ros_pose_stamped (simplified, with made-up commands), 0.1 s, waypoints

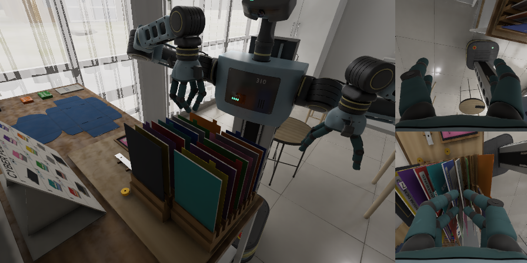R 393 -97 306, 3 6 -100, -95 31 -1, 7, tips 19 -12 131, 19 12 131, -19 12 131, -19 -12 131. L 273 299 233, 0 0 -100, 0 -100 0, 112, tips 19 66 131, 19 -66 131, -19 -66 131, -19 66 131. Base. Camera 854 209 576, -72 -42 -55, -53 85 5
right_pose: {position: {x: 0.3932, y: -0.0968, z: 0.3059}, orientation: {x: -0.585, y: 0.810, z: 0.014, w: 0.030}}
right_gripper: {position: 0.0073}
right_thumb: {thumb_x: 0.0186, thumb_y: -0.0116, thumb_z: 0.1307}
right_index: {index_x: 0.0186, index_y: 0.0119, index_z: 0.1311}
right_middle: {middle_x: -0.0186, middle_y: 0.0121, middle_z: 0.1311}
right_ring: {ring_x: -0.0186, ring_y: -0.0116, ring_z: 0.1311}
left_pose: {position: {x: 0.2731, y: 0.2989, z: 0.2334}, orientation: {x: -1.000, y: 0.000, z: 0.001, w: 0.001}}
left_gripper: {position: 0.1117}
left_thumb: {thumb_x: 0.0186, thumb_y: 0.0661, thumb_z: 0.1310}
left_index: {index_x: 0.0186, index_y: -0.0661, index_z: 0.1310}
left_middle: {middle_x: -0.0186, middle_y: -0.0661, middle_z: 0.1310}
left_ring: {ring_x: -0.0186, ring_y: 0.0661, ring_z: 0.1310}
base: {forward: 0.0000, left: 0.0000, turn_left: 0.000}

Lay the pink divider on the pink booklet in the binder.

right_pose: {position: {x: 0.4071, y: -0.0193, z: 0.3014}, orientation: {x: -0.596, y: 0.803, z: 0.006, w: 0.034}}
right_gripper: {position: 0.0069}
right_thumb: {thumb_x: 0.0186, thumb_y: -0.0118, thumb_z: 0.1307}
right_index: {index_x: 0.0186, index_y: 0.0116, index_z: 0.1314}
right_middle: {middle_x: -0.0186, middle_y: 0.0124, middle_z: 0.1312}
right_ring: {ring_x: -0.0186, ring_y: -0.0117, ring_z: 0.1310}
left_pose: {position: {x: 0.2732, y: 0.2993, z: 0.2333}, orientation: {x: -1.000, y: 0.000, z: 0.001, w: 0.000}}
base: {forward: -0.0002, left: 0.0000, turn_left: 0.000}
